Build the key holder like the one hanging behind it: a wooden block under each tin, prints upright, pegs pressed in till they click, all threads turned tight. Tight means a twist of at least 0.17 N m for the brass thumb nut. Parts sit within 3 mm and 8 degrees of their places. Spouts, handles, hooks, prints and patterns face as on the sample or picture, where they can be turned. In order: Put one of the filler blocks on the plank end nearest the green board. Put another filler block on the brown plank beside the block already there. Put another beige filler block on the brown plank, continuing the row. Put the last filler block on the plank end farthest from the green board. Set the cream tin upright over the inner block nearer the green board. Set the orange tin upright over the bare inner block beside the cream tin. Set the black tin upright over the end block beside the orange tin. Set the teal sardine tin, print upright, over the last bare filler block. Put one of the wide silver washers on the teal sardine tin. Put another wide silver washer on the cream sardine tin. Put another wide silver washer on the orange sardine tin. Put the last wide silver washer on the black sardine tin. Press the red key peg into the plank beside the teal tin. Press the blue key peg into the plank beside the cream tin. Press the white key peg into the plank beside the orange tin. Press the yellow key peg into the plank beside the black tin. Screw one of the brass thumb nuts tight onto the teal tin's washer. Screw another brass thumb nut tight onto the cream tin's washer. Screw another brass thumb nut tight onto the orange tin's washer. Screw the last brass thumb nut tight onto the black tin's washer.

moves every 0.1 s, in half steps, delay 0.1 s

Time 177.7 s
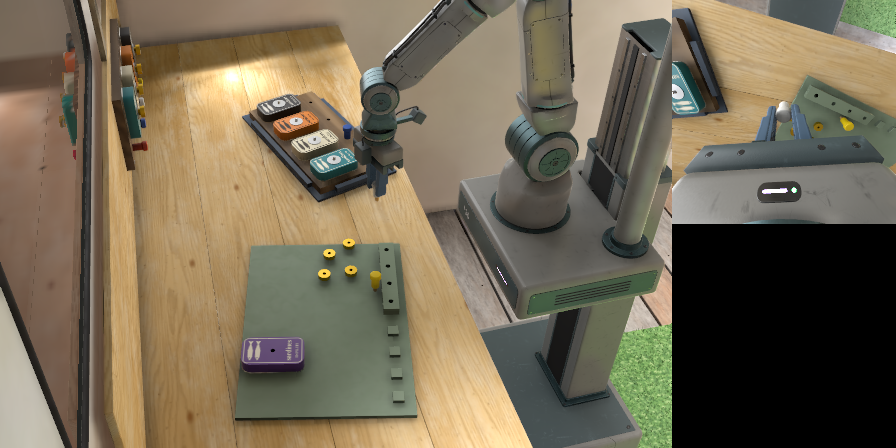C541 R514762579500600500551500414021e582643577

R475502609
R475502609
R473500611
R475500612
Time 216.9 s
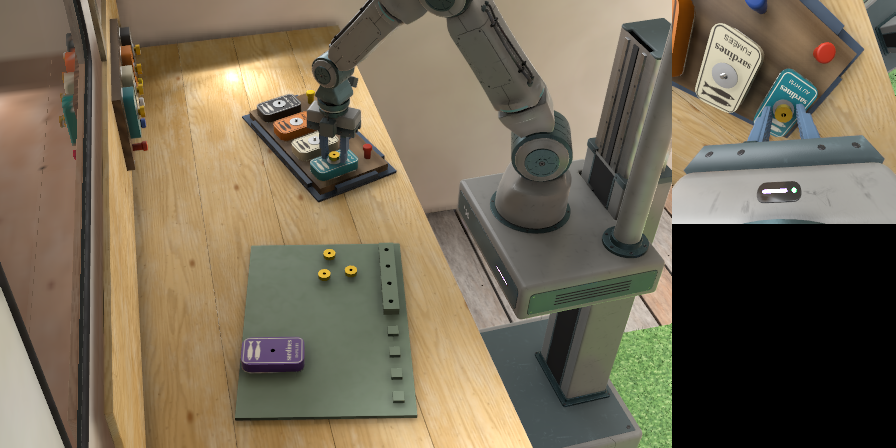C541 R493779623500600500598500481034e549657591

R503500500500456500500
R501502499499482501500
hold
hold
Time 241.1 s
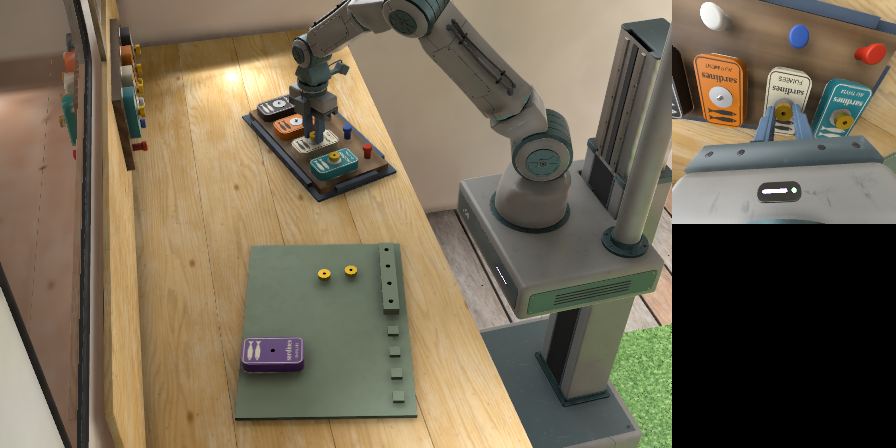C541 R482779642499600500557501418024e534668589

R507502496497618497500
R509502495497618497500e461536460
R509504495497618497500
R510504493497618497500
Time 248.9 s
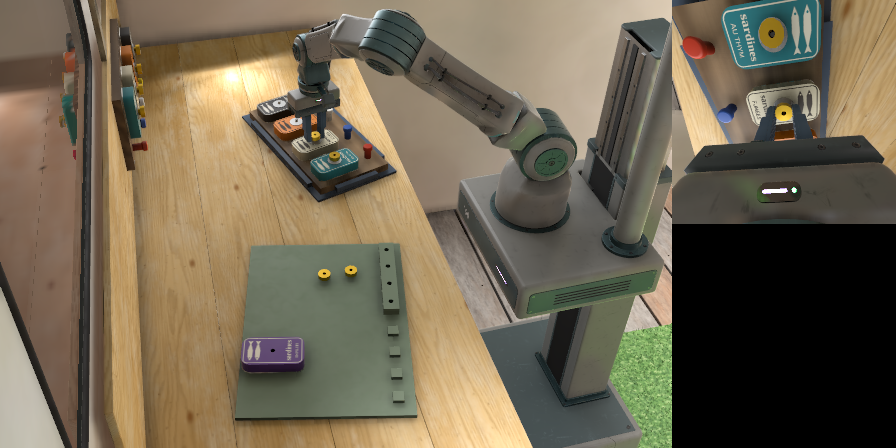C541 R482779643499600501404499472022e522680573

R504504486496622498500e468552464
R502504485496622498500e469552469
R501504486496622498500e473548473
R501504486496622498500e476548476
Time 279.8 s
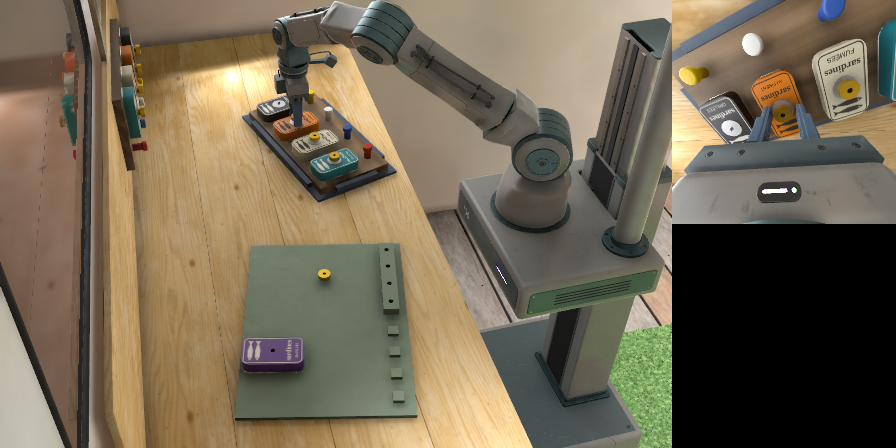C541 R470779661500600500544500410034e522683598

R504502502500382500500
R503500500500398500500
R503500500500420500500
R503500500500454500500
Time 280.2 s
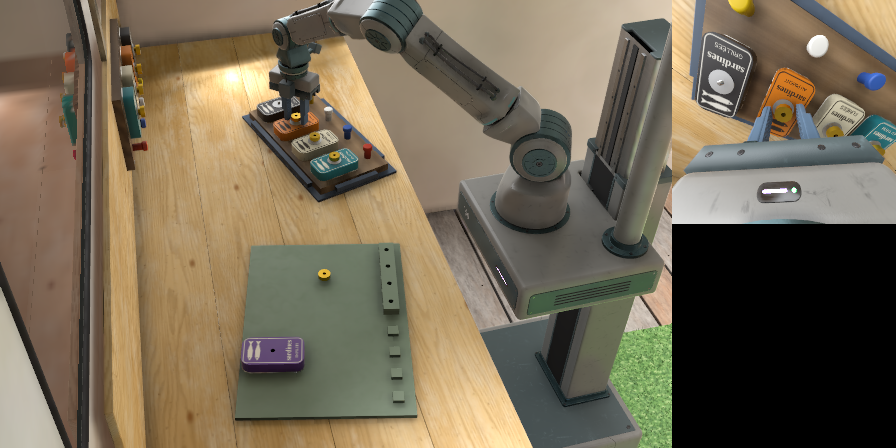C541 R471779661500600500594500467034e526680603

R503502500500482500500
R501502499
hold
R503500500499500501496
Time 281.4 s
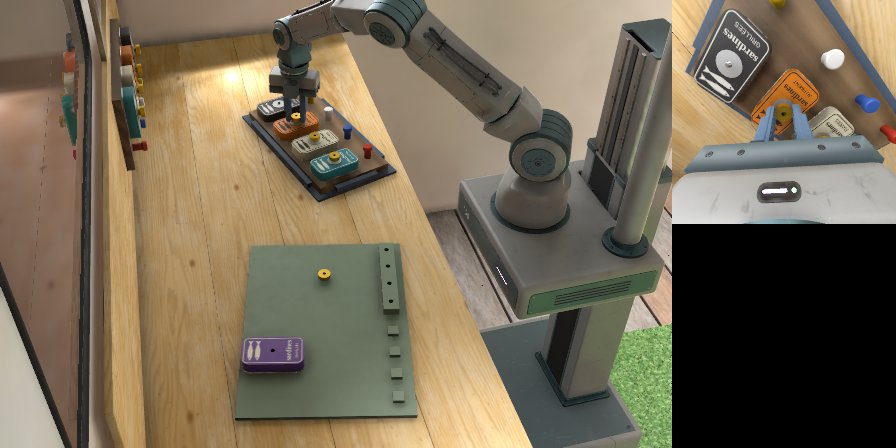C541 R471779661500600500598500480023e527680603

R503502500500534500500e481518488
R503502500500566500500
R503502500499596499506
R503502500499612499500e467534473
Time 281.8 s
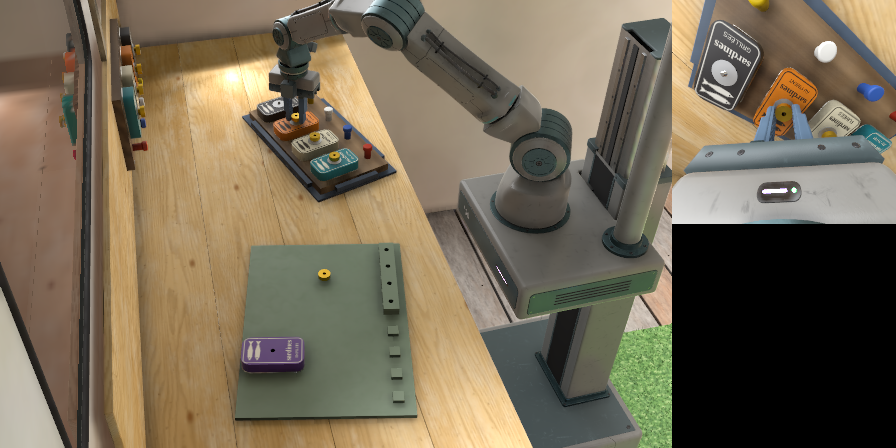C541 R470779661500600500587501451023e525681601

R504502499499620499500
R504502499499622499500
R506502497499622499500e470536473
R506502497499622499500
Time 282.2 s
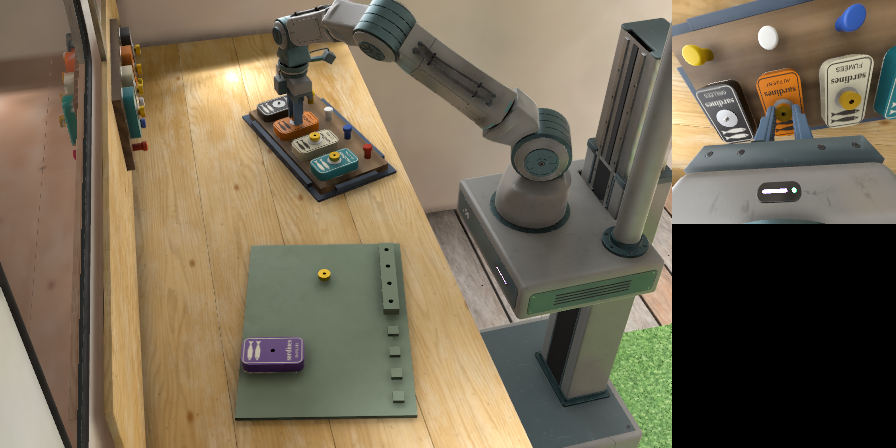C541 R470779662499600500522501402022e520685595

R504502496497622497500
R506502495496622498500e471540477
R506502495497622500500e472542475
R505502493499622499500
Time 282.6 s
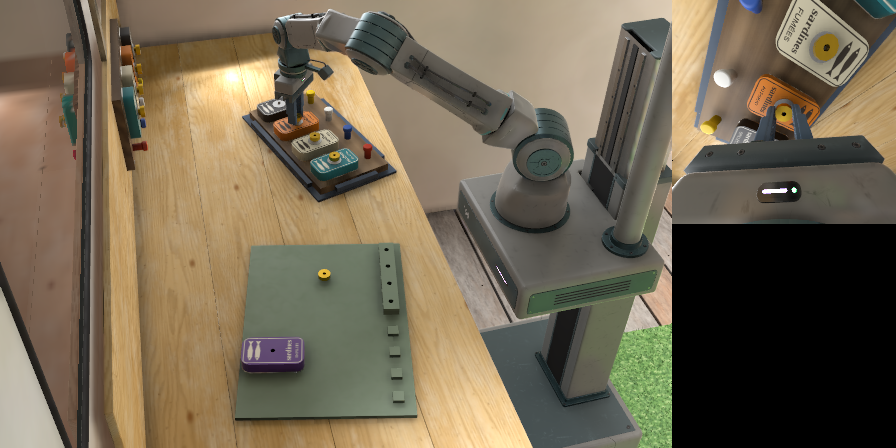C541 R470779662499600501440500420022e516690590

R505502493497622497500
R503502492496622498500
R503502492497622500500e478540482
R502502490497622500500e477542480
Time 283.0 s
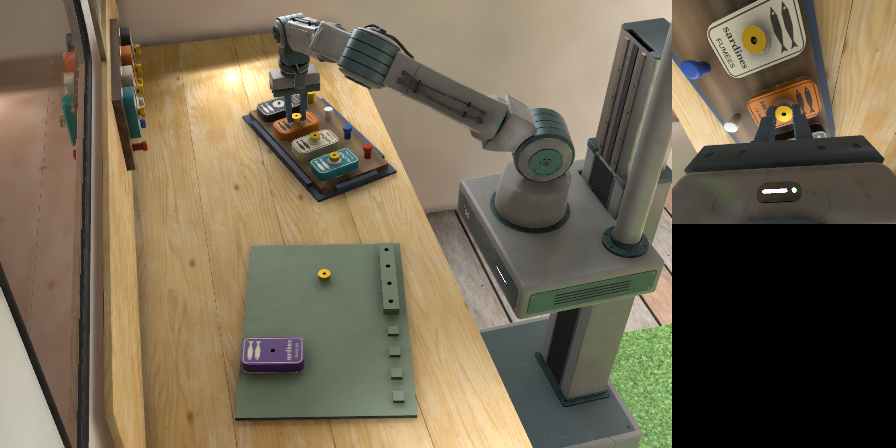C541 R471779662500600501400500493022e513695587

R502502490497622500500e480542483
R500502492497620500500e482538486
R500502492496620498500
R500502492496622498500
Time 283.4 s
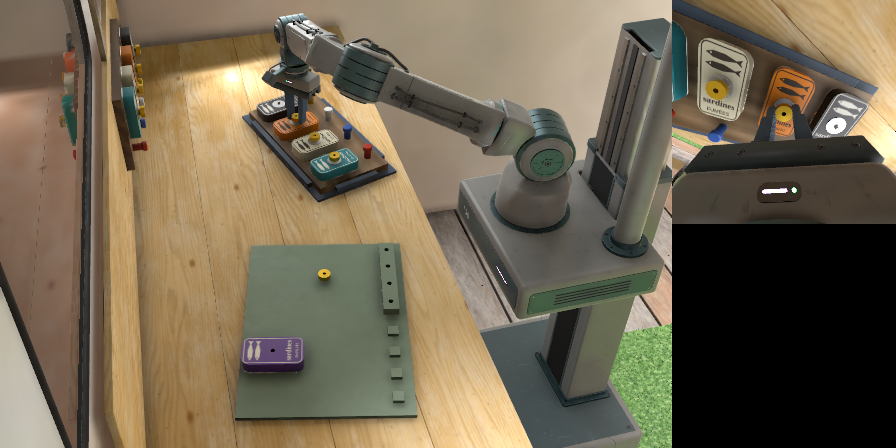C541 R471779662499600501429499571022e510701584

R499502493497622500500e485538492
R499502493499618499500
R497502494499602499500
R497502494497580500500
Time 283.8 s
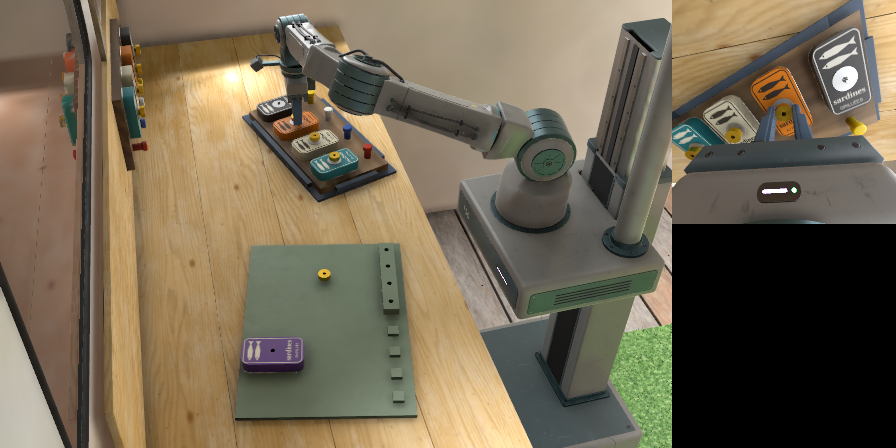C541 R471779662500600501506499600022e509706582

R499502496499548501500
R499502496499518501512
hold
hold
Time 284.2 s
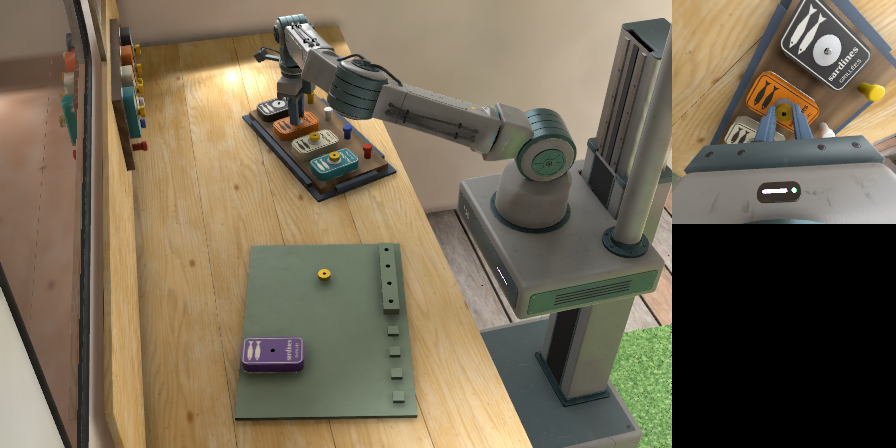C541 R471779661500600500534500594034e508706582

hold
R503502500500494500500
R503502503500468500500e496512504
R503502503500434500500
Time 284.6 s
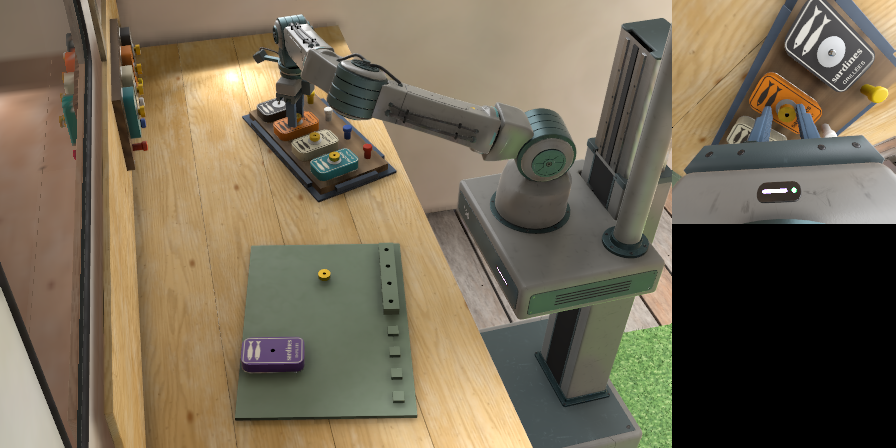C541 R471779661500600500531500595034e508706582

R504500502499404501500
R503500500500386503500e505488509
R501500499500380503500
R501502499501378501500
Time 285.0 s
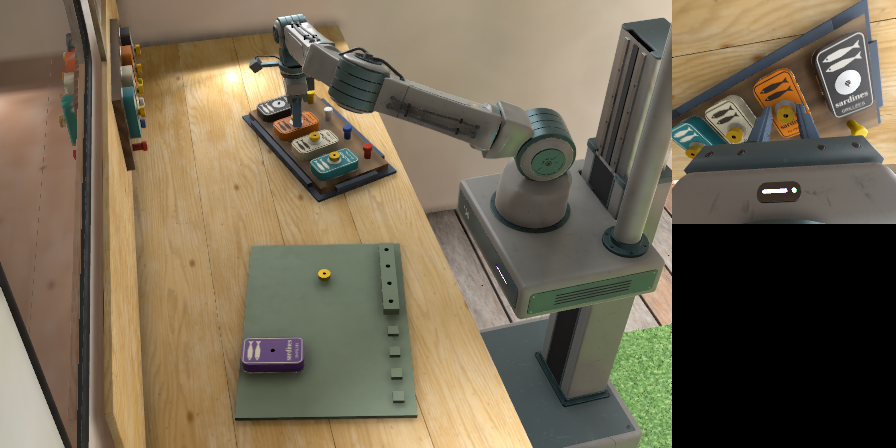C541 R471779661500600500463500593034e510702584

R501500499501378501500e505488509
R503500500501378501500
R503500500500378500500
R504500502500378500500e508486517
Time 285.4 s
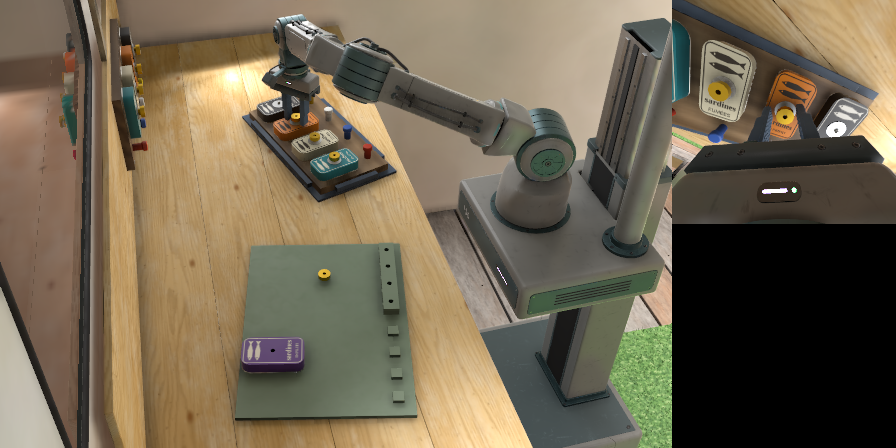C541 R471779661500600500406500533034e512697586

R503500500500378503500
R501500499500378503500e508490515
R503500500501378501500
R503500500501378501500
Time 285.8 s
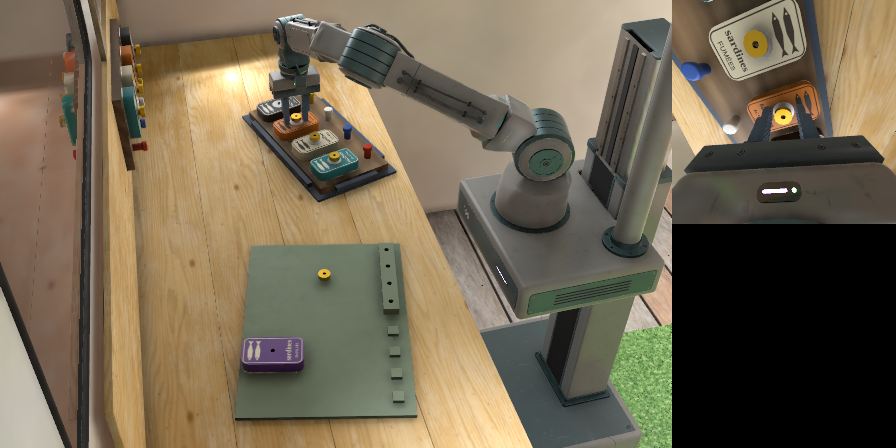C541 R471779661499600500413499450034e515692589

R501500501500378500500
R503500503500378500500e507492520
R503502500501378501500
R503500500501378501500
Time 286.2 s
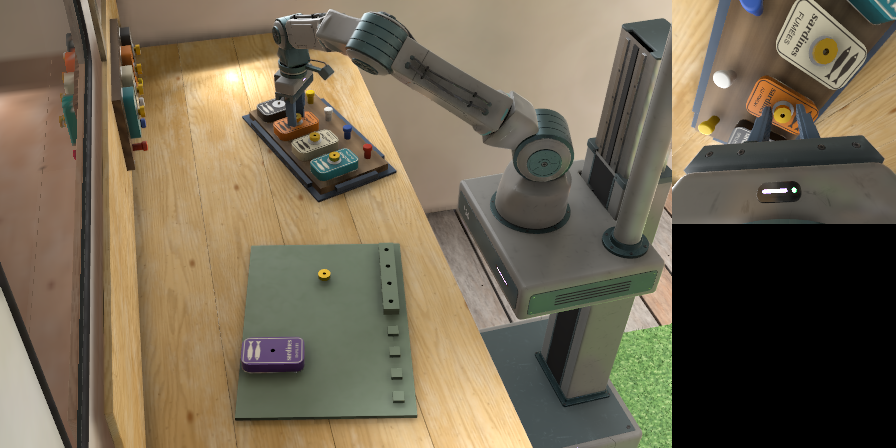C541 R471779661500600500482500402034e519687594

R504500502501378501500e510492523
R504500502500378500500
R501502499500378500500
R503500500500382500500e509496525
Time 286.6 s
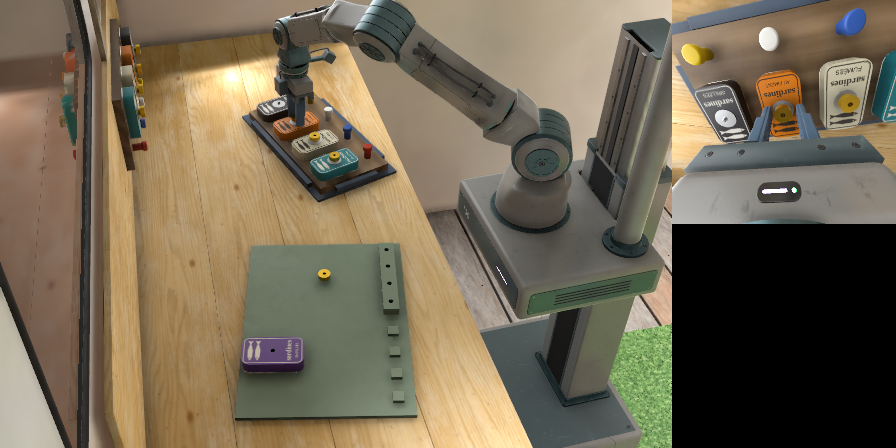C541 R471779661500600500563500422034e523682599

R503500500500398503500
R503500500500420503500
R503500500500454500500
R501502501500482500500
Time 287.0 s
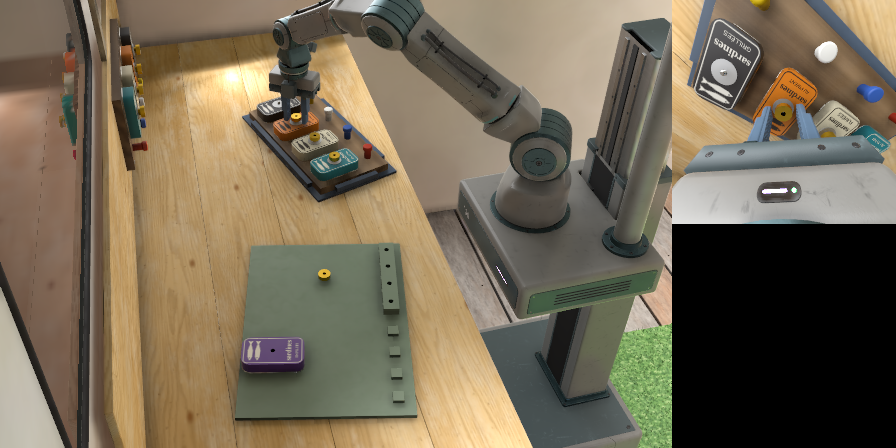C541 R471779661499600500597500477034e526680603

hold
R503502500
R503500500500502500496
R503500500
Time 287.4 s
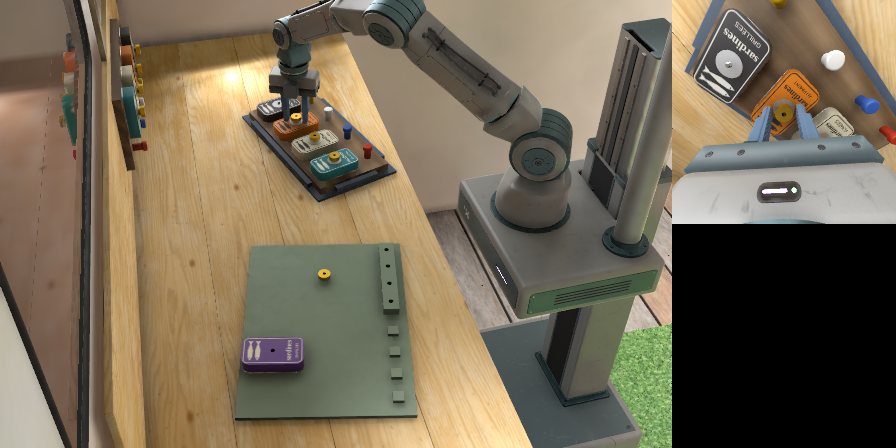C541 R471779661500600500598500480034e526680603

R503500500500500500496
hold
R503502500500500500496
R503502500
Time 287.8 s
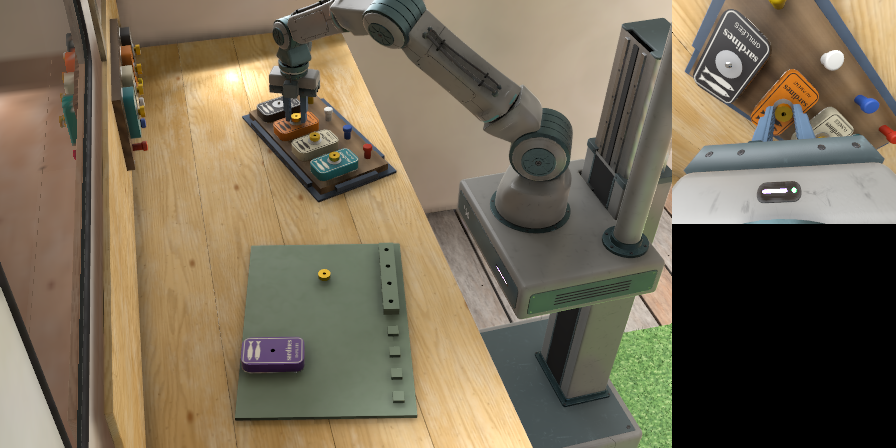C541 R471779661500600500598500480024e526680603

R503502500500500500496
hold
R503502500500506500500
R503502500500534500500e479522486
R503502500500566500500
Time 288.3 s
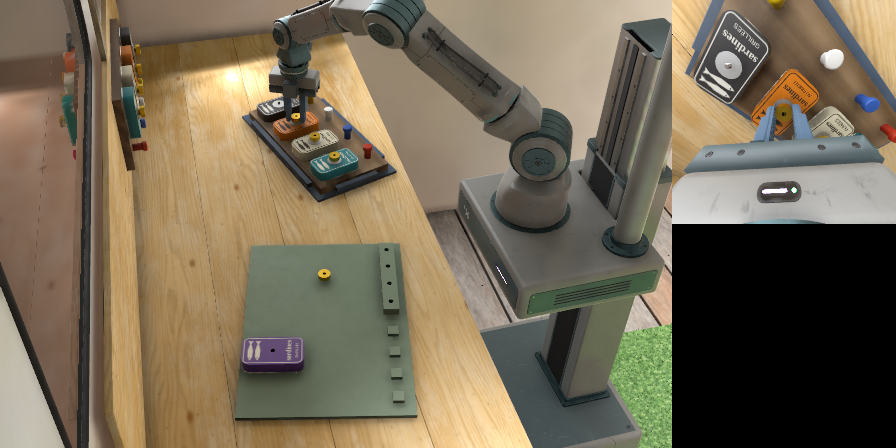C541 R471779661500600500596500471023e526680602

R503502500500594500506
R504502499499612499500
R504502499499620499500e467534470
R503502497499622499500
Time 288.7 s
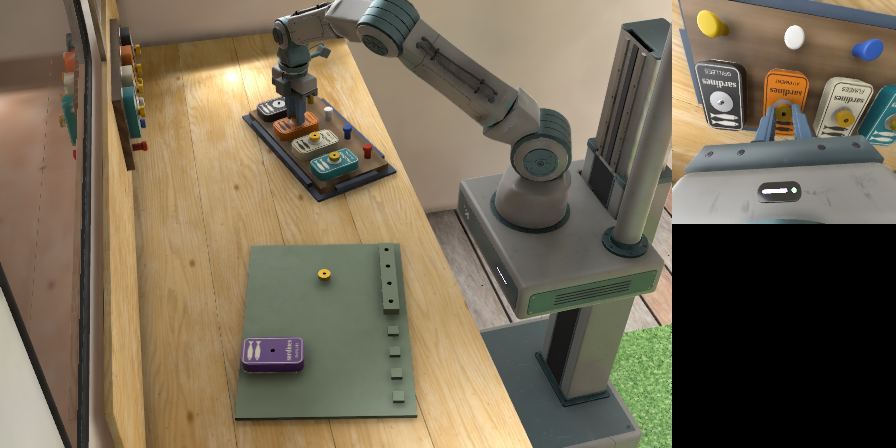C541 R470779661499600500552501414022e522683597

R503502497499622499500
R504502496499622499500
R504502496497622497500e470542476
R504502496497622497500
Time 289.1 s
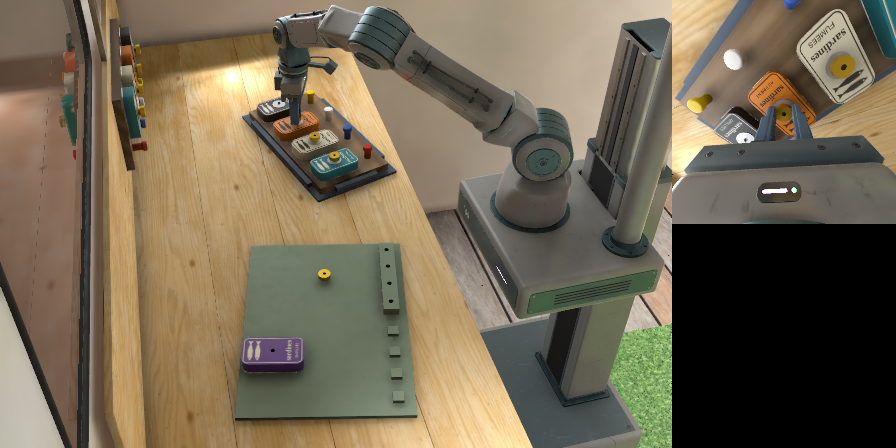C541 R470779662499600501469500405022e518688592

R504502496497622497500
R503502494499622499500e476540479
R503502494499622499500
R503502494497622500500e477542480
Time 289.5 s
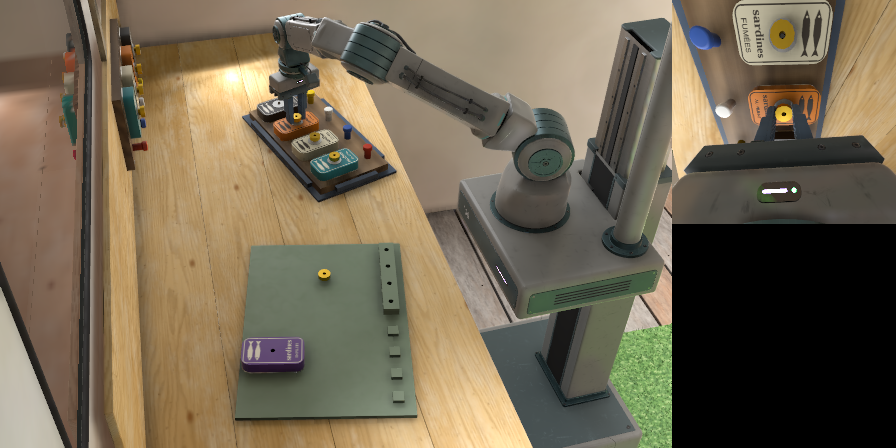C541 R471779662500600501408500462022e514693589

R502502493497622500500
R502502493499622499500
R502502493499622499500e481540485
R500502492497622500500
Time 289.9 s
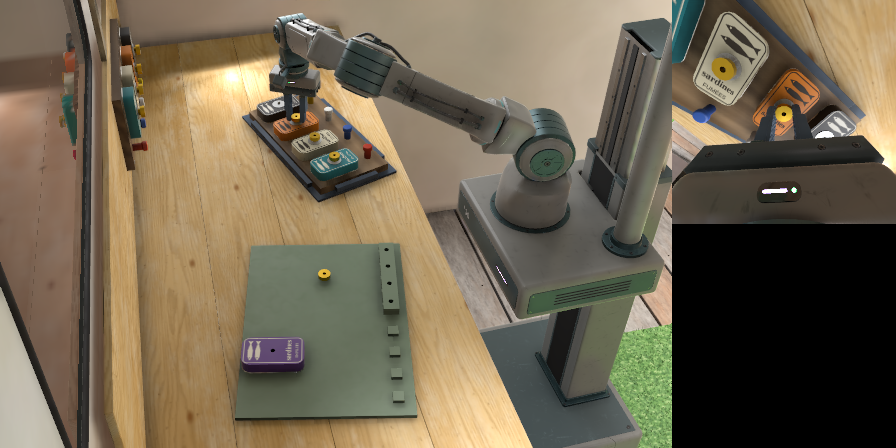C541 R471779662500600501411499545022e512699585

R500502492497622500500
R500502492497622500500e483538491
R499502493497622500500
R499502493497618500500
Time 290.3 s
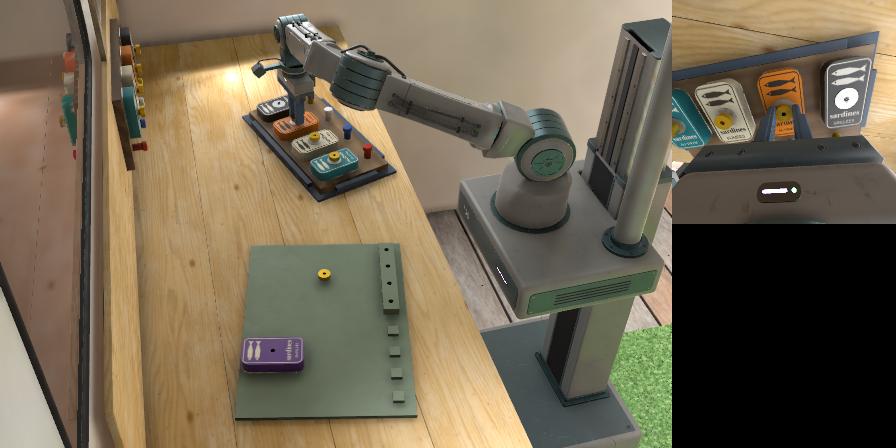C541 R471779662500600501476499597022e509704583

R500502494497602500500e487534495
R499502496497580500500
R499502496497546500500
R499502496497518500512
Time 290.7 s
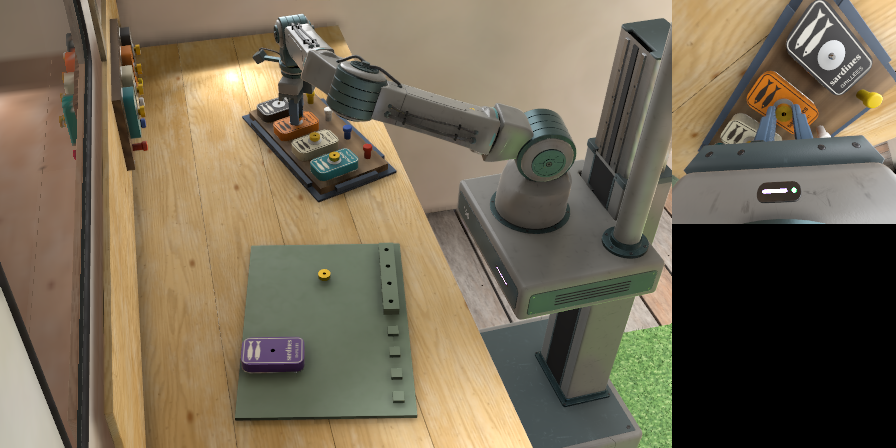C541 R471779662500600501533499595022e508707582

hold
hold
hold
R504500502500494500500
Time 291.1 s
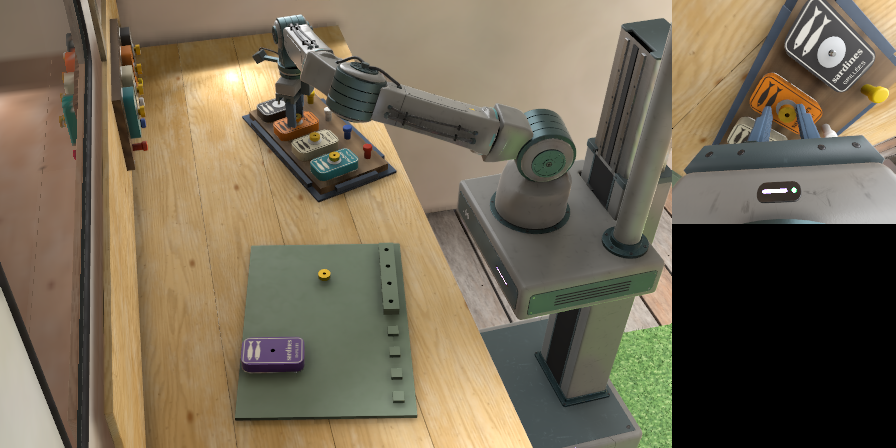C541 R470779661500600500534500594034e508707582

R504502502500466500500
R504502502501434501500
R503500500500404503500e501494507
R503500500500388503500
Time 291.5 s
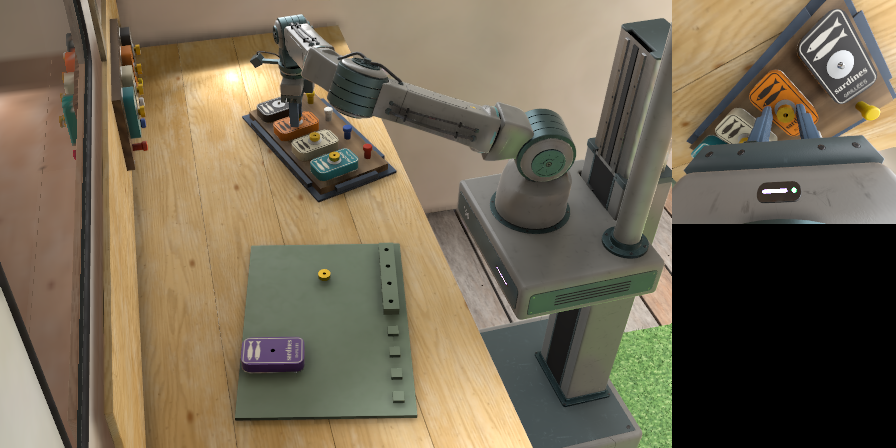C541 R471779661500600500494500600034e509705582

R501502499500380500500
R501502499501378501500e505488509
R501500499501378501500
R503500500501378501500
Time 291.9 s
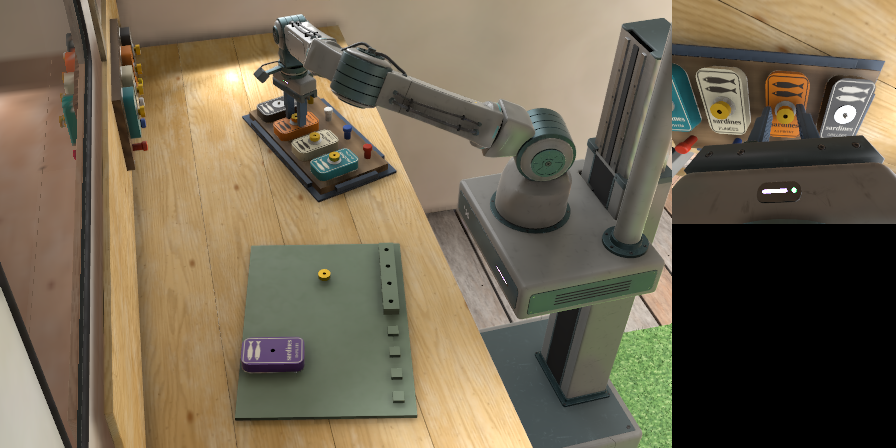C541 R471779661500600500421500561034e511700584

R504500502500378500500e506488516
R503500500500378500500
R501500501500378503500
R503500500500378503500e508488517
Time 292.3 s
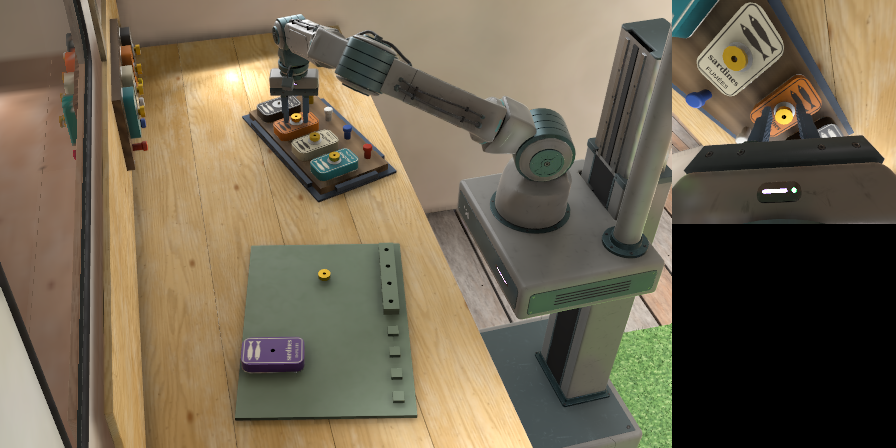C541 R471779661500600500402500480034e514694588

R504500502501378501500
R501502499500378500500
R503500500500378500500
R503500503501378501500e509490519
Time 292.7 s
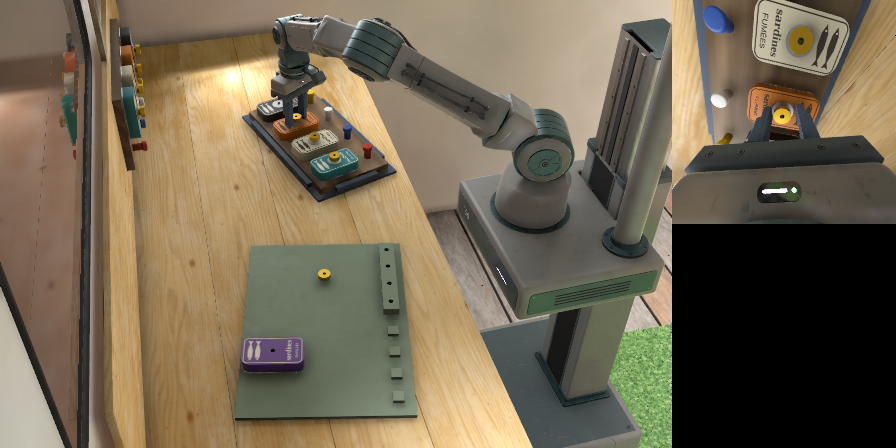C541 R471779661500600500451500413034e517689592

R503500500501378501500
R503500500501378501500
R504500502500378500500e509492522
R503500500500378500500
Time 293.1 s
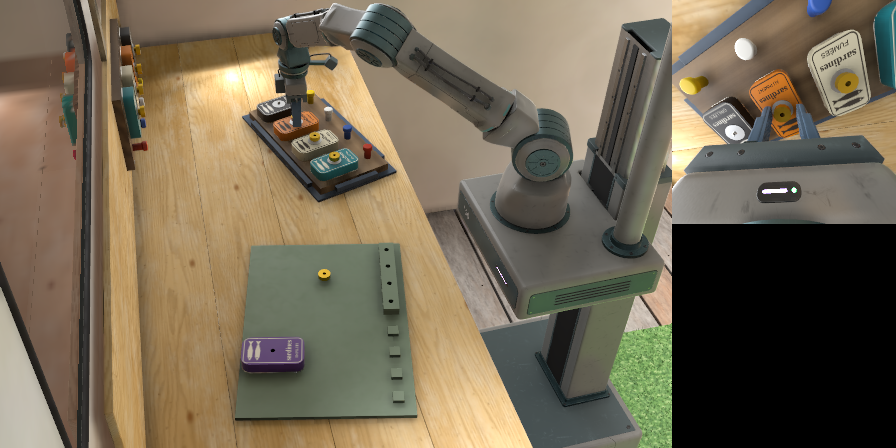C541 R471779661500600500534500406034e521684596

R501502499500378500500
R501500501500382503500e510496523
R504500502500398503500
R503500500501420501500
